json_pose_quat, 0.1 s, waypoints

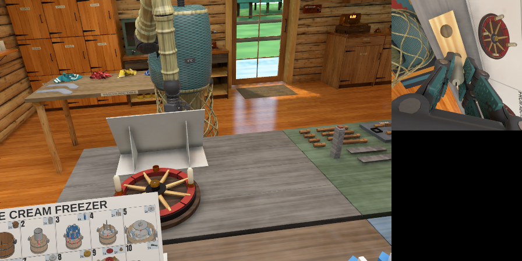R 468 -155 93, 0 0 -100, 73 -68 0, 18. Base. Camera 1771 -343 696, -88 20 -43, 24 97 -5
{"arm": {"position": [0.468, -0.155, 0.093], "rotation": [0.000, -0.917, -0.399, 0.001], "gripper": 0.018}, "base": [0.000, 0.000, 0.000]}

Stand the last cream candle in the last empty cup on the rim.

{"arm": {"position": [0.504, -0.172, 0.165], "rotation": [-0.002, -0.917, -0.399, 0.000], "gripper": 0.014}}
